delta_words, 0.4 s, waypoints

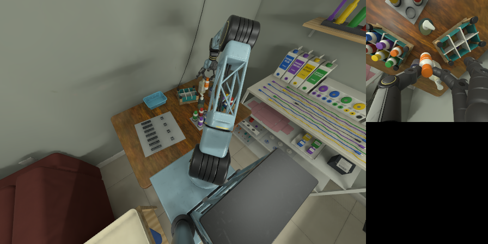R 223 681 945, -4 100 1, -91 -4 41, 19, tips 0 -22 175, 30 95 176, 0 20 177, -30 98 175. Camera 948, 0 82 57, 100 0 0

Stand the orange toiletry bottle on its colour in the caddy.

R left 122 down 56 away 66 tipaway 1 cw 7 close 15t500528487i500500500m500458477r500500500
